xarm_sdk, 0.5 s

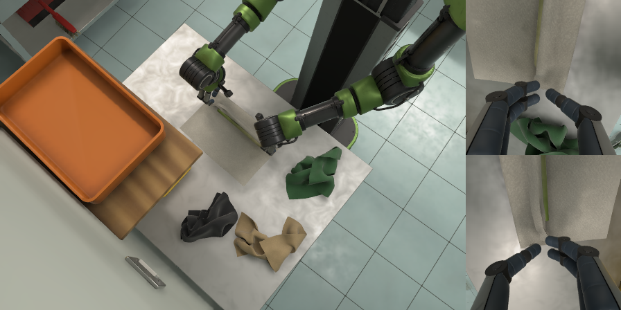R 338 -234 868, 10 0 -99, 99 0 10, 7, tips 0 -12 144, 12 12 145, -12 13 145. L 336 34 869, 10 0 -99, -99 0 -10, 8, tips 0 12 144, 12 -14 145, -12 -12 145. Base. Camera 729 210 2141, -21 -19 -96, -66 75 0
right.set_servo_cartesian([338.1, -234.1, 868.1, 174.1, 0.0, 90.0])
right.set_gripper_position(50)
right.move_thumb(0.0, -12.1, 143.5)
right.move_index(11.5, 11.6, 145.1)
right.move_middle(-11.5, 13.4, 145.2)
left.set_servo_cartesian([335.7, 34.3, 868.6, -174.1, -0.1, -90.0])
left.set_gripper_position(56)
left.move_thumb(0.0, 12.3, 143.6)
left.move_index(11.5, -14.0, 145.4)
left.move_middle(-11.5, -12.2, 145.2)
base.move(0.0, 0.0, 0.0)

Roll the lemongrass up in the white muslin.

right.set_servo_cartesian([329.0, -234.7, 845.4, 176.1, -0.1, 90.0])
right.set_gripper_position(90)
right.move_thumb(0.0, -15.7, 145.5)
right.move_index(11.5, 14.7, 146.2)
right.move_middle(-11.5, 14.8, 146.3)
left.set_servo_cartesian([326.0, 34.6, 844.8, -176.2, 0.0, -90.0])
left.set_gripper_position(94)
left.move_thumb(0.0, 15.9, 145.6)
left.move_index(11.5, -15.4, 146.4)
left.move_middle(-11.5, -15.4, 146.5)
base.move(0.1, 0.0, 0.0)
